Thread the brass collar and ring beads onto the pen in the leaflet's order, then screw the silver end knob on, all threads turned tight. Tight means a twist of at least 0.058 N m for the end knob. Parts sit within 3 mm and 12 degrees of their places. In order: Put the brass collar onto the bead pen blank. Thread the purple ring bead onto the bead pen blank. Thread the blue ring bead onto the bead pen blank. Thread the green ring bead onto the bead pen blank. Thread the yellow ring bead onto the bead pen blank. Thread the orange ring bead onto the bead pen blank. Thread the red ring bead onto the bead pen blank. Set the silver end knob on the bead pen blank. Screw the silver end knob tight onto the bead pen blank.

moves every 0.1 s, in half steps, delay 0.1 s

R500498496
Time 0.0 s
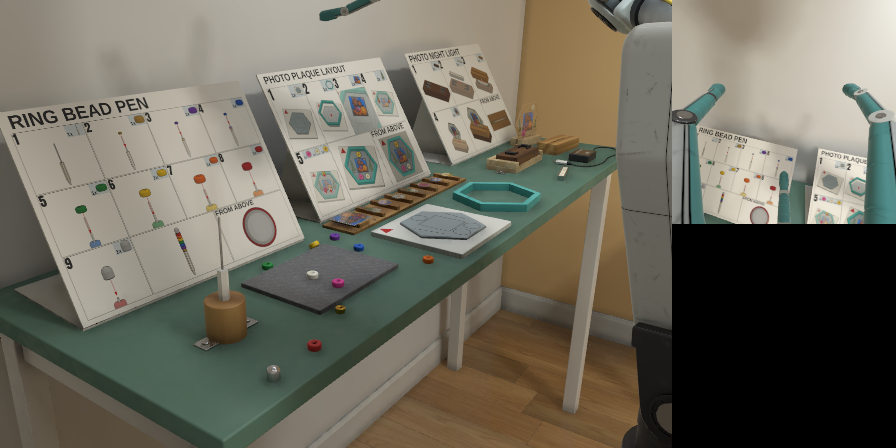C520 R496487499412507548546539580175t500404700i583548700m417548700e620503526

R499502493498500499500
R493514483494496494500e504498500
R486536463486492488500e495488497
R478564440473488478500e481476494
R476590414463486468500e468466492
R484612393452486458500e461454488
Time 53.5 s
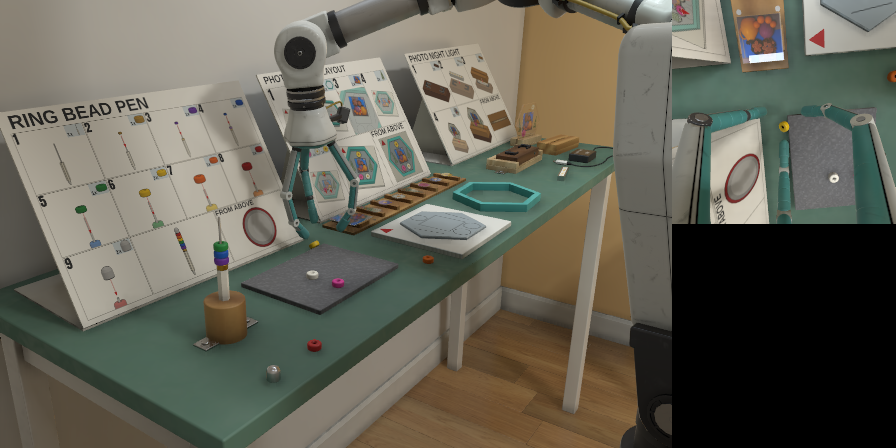C520 R495595509508599506530504405056t500466699i530517700m470517700e574493510

hold
R502508496
R502518496
R503530499
R504532505
R510524510e510540519
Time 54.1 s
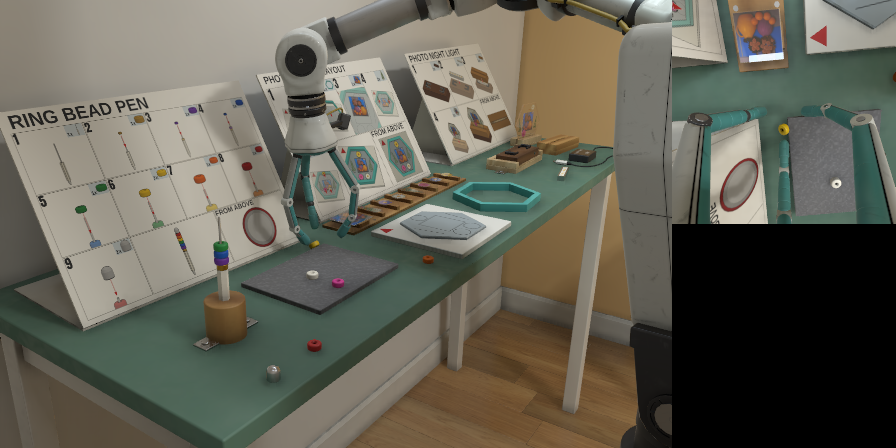C520 R496599509508599507530504405056t500466699i530517700m470517700e573494510

R515512518
R520504522
R522500526
R521498523
R521500523
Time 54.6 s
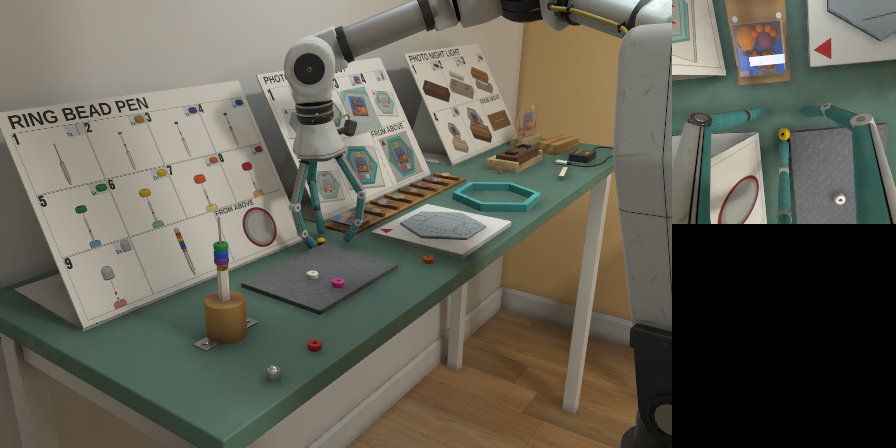C520 R499601513508599507531504405056t500466699i530517700m470517700e577498513

R521500520
R518500517
R513498509
hold
hold
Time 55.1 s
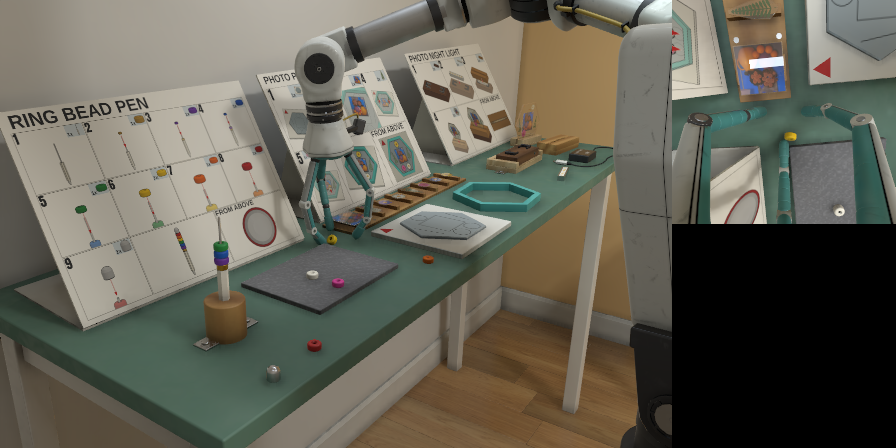C520 R502602517508599506530504405056t500466699i530517700m470517700e580499515

R501498498
hold
hold
R500498496499512502500t500501500i498499499m502499499
R500498491500526504500t500505499i493496498m507496498
R500496488499536506500t500506499i492496498m508496498
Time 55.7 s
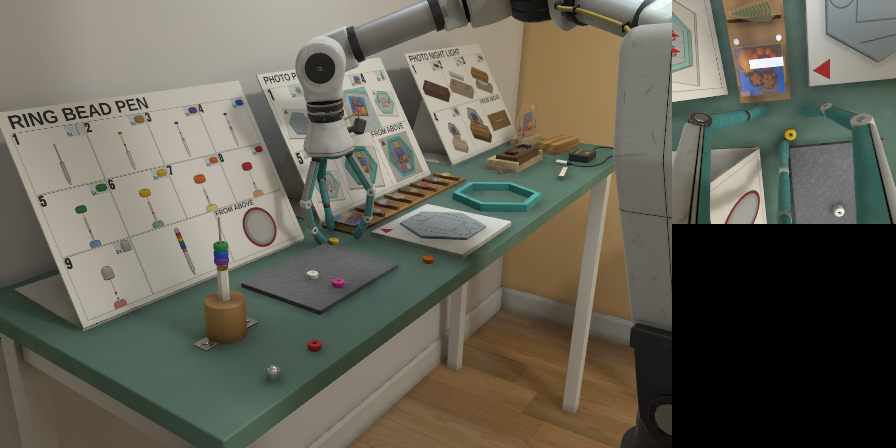C520 R502601517508599506529504404055t500466699i529517700m470517700e581499515

R499496486498540508500i494497499m506497499
R499496486498542508500t500500501i501501502m499501502
R499500486498542508500t500503501i499499502m501499502
R499500486496542507500i498499501m502499501
R499502486496542507500t500505500i496497500m504497500
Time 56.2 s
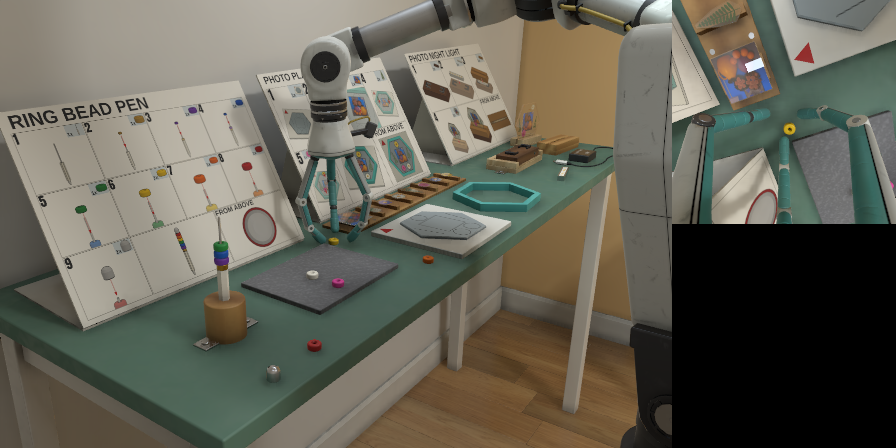C520 R502602515504600503503503400044t500471699i524514700m476514700e583498516

R498502487496544507500t500505500i495497500m505497500
R498504487497540505500t500505500
R499504490497530505500t500501500i498499500m502499500
R499506493t500505499i493496498m507496498
Rt500506499i492496498m507496498
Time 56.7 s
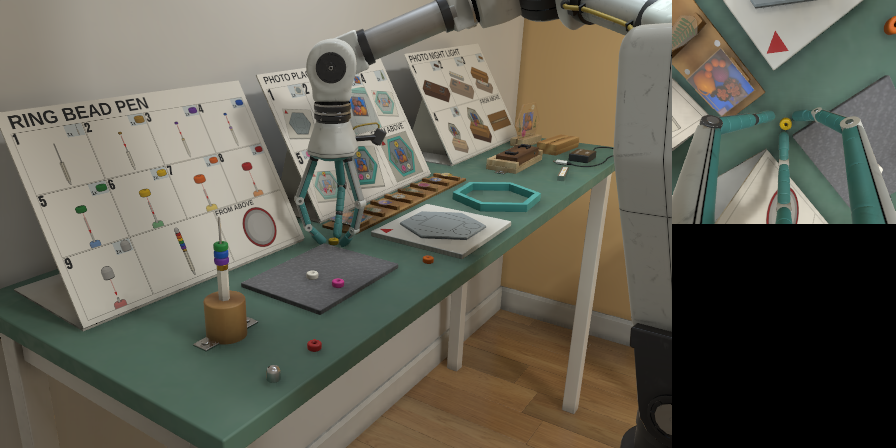C520 R501602513500600500475500403028t500479699i518509699m482510699e585498517

hold
R500504496t500504499i497499499
Rt500500501i503502502m497502502e496498500
Rt500502501
hold
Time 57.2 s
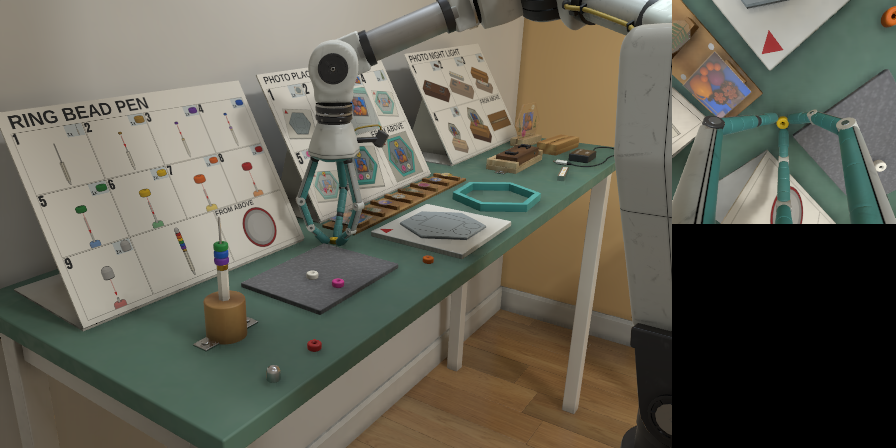C520 R501603513500600500472500404016t500483698i511506698m488507698e585498517

Rt500504501
Rt500504500
Rt500505500
Rt500506500
Rt500505500
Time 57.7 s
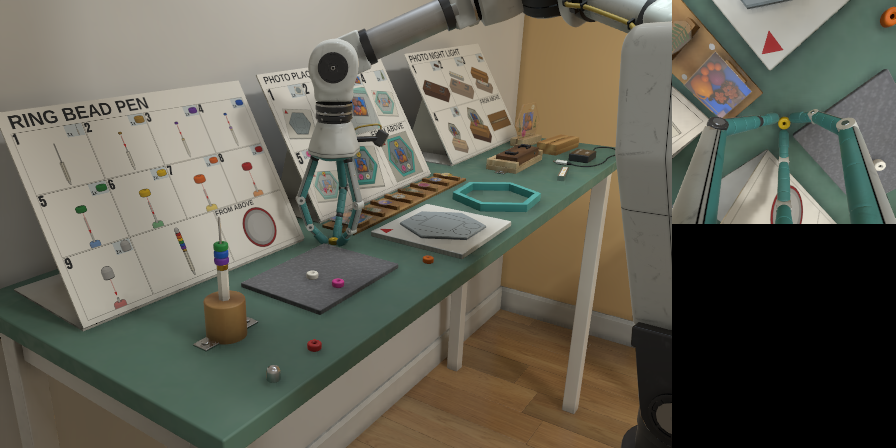C520 R501602513500600500471500404017t500486699i513507699m486508699e585497517

Rt500505500
Rt500506500
hold
Rt500503498i495497498m506497498
Rt500504497i492496497m508495497
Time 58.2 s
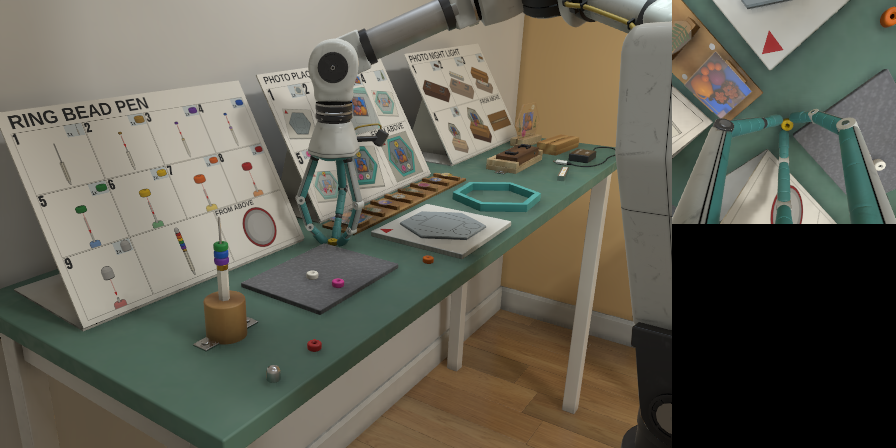C520 R501602513500600500471500404015t500492700i514508700m485509700e585497517

Rt500503498
Rt500504499
Ri493498499m507498499
hold
hold
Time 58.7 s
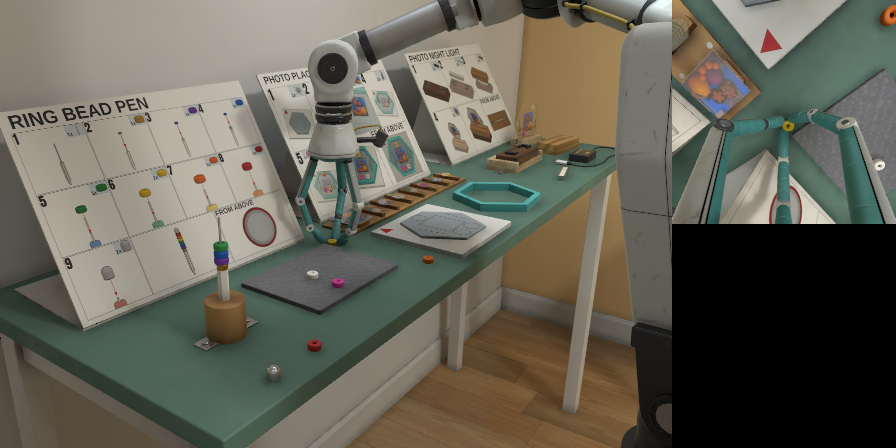C520 R501603512499600500472500404010t500494698i513506698m487507698e585497517

Rt500503499
R501498498
R502490496
R495472484501496498500
R487452465501488498500
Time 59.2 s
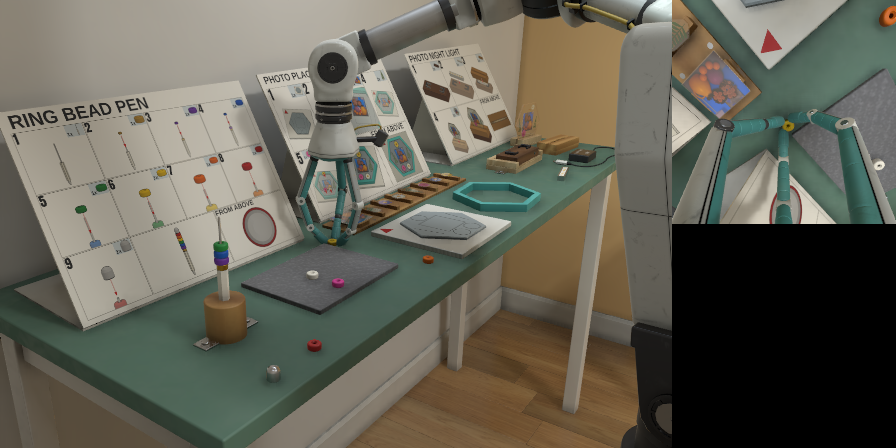C520 R501602512500600500472499404010t500494698i512506699m487507699e585497517

R474432443500480500500
R465418422500474500500
R460410407500470500500
R456406401500468500500
R456404398500468500500t500502500i492497498m507497498
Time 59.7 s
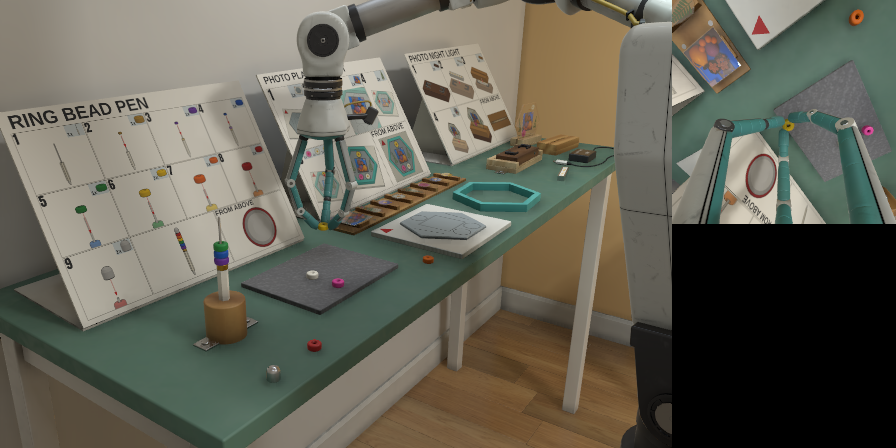C520 R497590502500600500484500401010t500494698i513506699m487507699e581491513

R456404398500468500500
R455408395500466500500
R452412392500466500500
R452420387500466500500
R450428384500466500500i492498497
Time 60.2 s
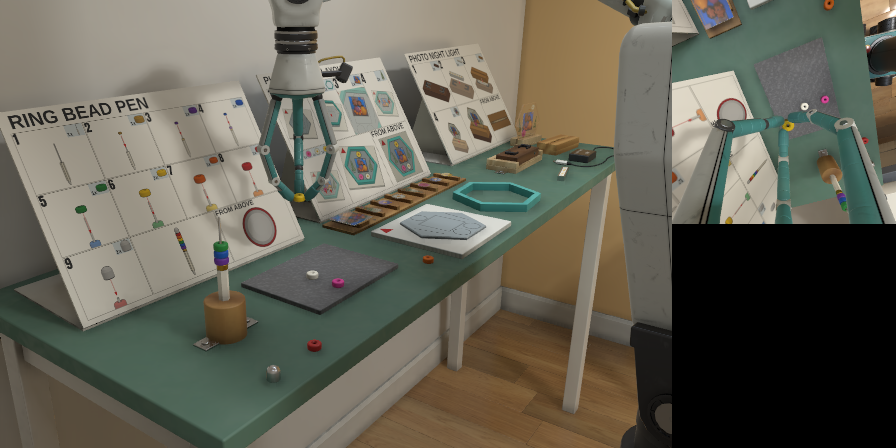C520 R487571481500600500507500400010t500494699i512506699m487507699e572482504

R447436380500466500500
R446446374500466500500e432482428
R445458372500468500500
R444466369500468500500
R446476374500470500500
